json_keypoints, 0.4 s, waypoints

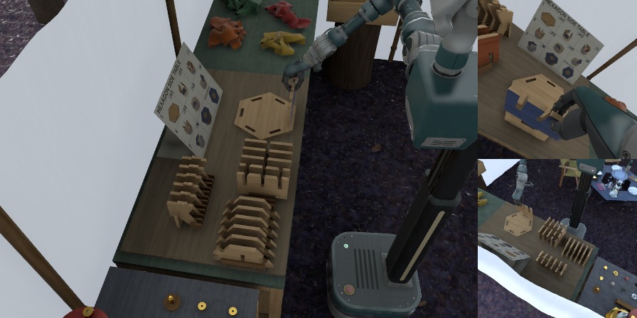R 429 -428 970, 1 7 -100, 100 -8 0, 7, tips 15 35 124, 23 57 125, 6 57 125, -10 43 56, -22 42 51. Base. Camera 484 933 2191, 8 -62 -78, -100 -9 -4
{"arm": {"points": [427.6, -436.2, 1089.3, 415.4, -426.9, 969.5, 442.2, -429.1, 969.6], "thumb": [15.3, 35.1, 124.0], "index": [23.4, 57.1, 125.1], "middle": [5.6, 56.8, 124.8], "ring": [-10.0, 43.2, 55.7], "little": [-22.0, 42.1, 50.7]}, "base": [0.0, 0.0, 0.000]}

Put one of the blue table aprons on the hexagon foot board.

{"arm": {"points": [426.9, -436.1, 1081.7, 418.6, -427.3, 961.9, 438.5, -428.9, 962.1], "thumb": [16.7, 52.0, 117.9], "index": [21.7, 47.8, 121.5], "middle": [5.3, 48.6, 121.0], "ring": [-10.1, 43.4, 55.6], "little": [-21.6, 42.1, 50.7]}}
